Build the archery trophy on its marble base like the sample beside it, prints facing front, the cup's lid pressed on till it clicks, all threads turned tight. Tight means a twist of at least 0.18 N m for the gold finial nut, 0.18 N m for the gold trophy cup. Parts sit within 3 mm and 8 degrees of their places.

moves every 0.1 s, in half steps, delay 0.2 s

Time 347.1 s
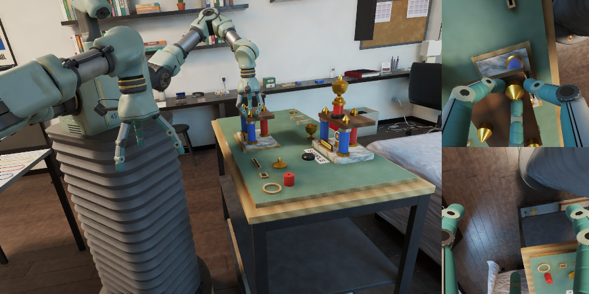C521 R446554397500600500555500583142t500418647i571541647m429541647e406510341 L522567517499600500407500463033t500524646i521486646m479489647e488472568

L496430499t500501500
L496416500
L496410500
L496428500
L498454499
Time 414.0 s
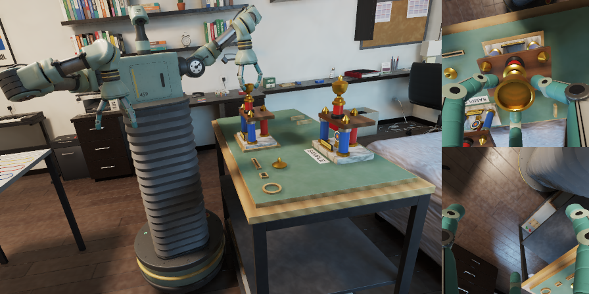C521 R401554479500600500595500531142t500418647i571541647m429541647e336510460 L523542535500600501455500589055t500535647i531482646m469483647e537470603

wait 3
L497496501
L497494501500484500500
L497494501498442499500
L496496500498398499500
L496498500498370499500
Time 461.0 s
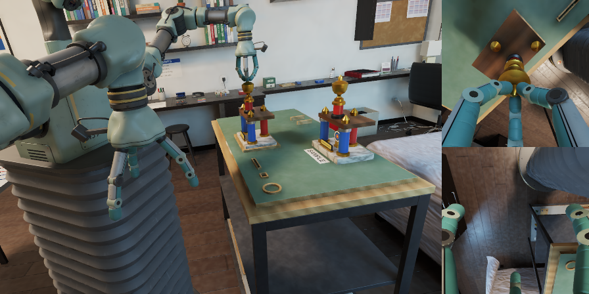C521 R457553353500600500543500590142t500418647i571541647m429541647e425510293 L523533534500600499482499402008t500510646i511493646m488493646e452471541

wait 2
L496496499t500491495i489506494m511506494
Lt500497499i497502499m503502499
Lt500501500i501500500m499500500
L496494499t500502500i502499500m498499500
L496486499t500503499i503498499m497498499
L496472499t500505500i504498500m496498500
L496450499t500512500i509495500m491495500
L496434499t500511501i507496501m493496501
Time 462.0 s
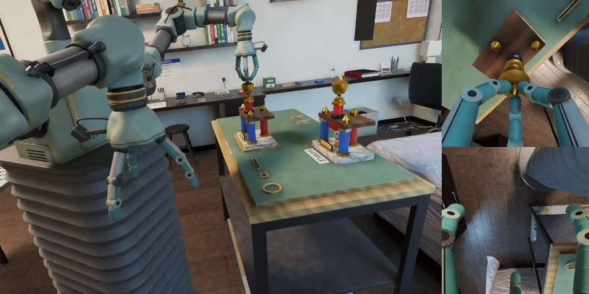C521 R457554353500600500543500590142t500418647i571541647m429541647e425510293 L523533534500600500482500402014t500513646i514492646m486492646e452470541

L496444499
Lt500504500i503499500
hold
Lt500501500
hold
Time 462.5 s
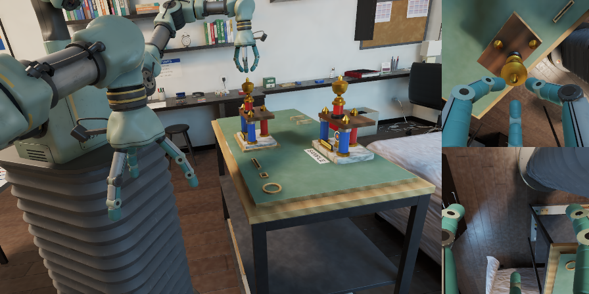C521 R457554353500600500543500590142t500418647i571541647m429541647e425510293 L523523534500600500482500402034t500525646i521488646m479488647e452465537

hold
L496474499t500509500i507495500m492495500
L490452498t500517500i515491500m485491500
L461444496t500521500i519489500m481489500
L424456493
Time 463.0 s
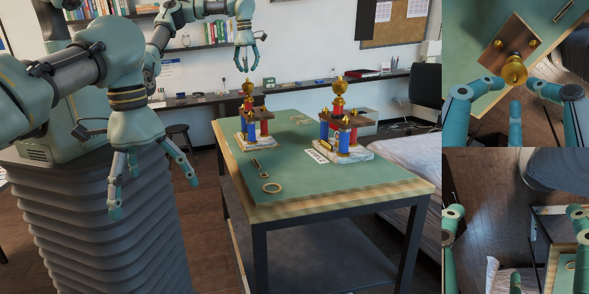C521 R457554353500600500543500590142t500418647i571541647m429541647e425510293 L523523534500600499482499402037t500527647i523487646m477487647e452465537

L391478490i508495500
L374496490
L378508491
L390512492e407522527
L415510492e430530528
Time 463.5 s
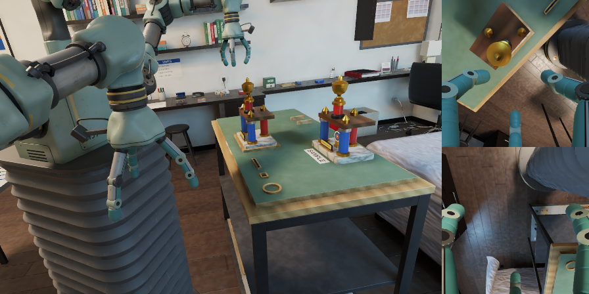C521 R457553353500600500543500590142t500418647i571541647m429541647e425510293 L506516533500600500481500402079t500548647i541476646m459476647e433461539

L437508492e449528522
L462504494e472516511
hold
hold
hold
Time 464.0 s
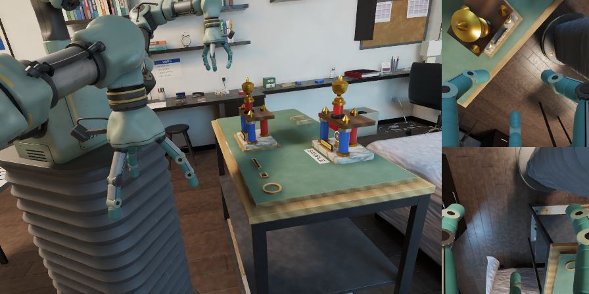C521 R457554353500600500543500590142t500418647i571541647m429541647e425510293 L491518532500600500481500402080t500548647i541476646m459476647e421466543

L496496499
hold
hold
hold
hold
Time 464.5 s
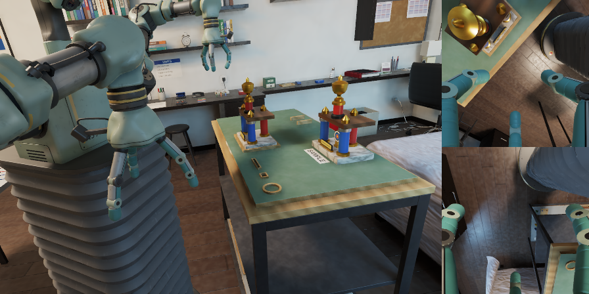C521 R457554353500600500543500590142t500418647i571541647m429541647e425510293 L491518531500600500482500402080t500548647i541476646m459476647e421466543

hold
hold
hold
hold
hold
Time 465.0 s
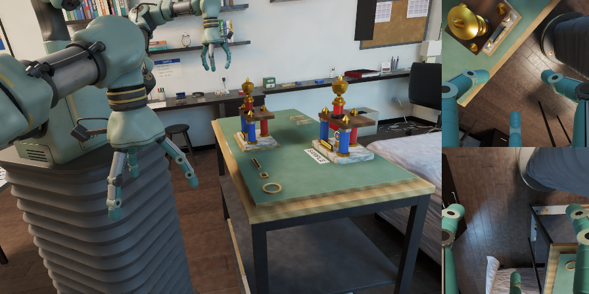C521 R457553353500600500543500590142t500418647i571541647m429541647e425510293 L491518531500600500482500402080t500548647i541476646m459476647e421466543

done
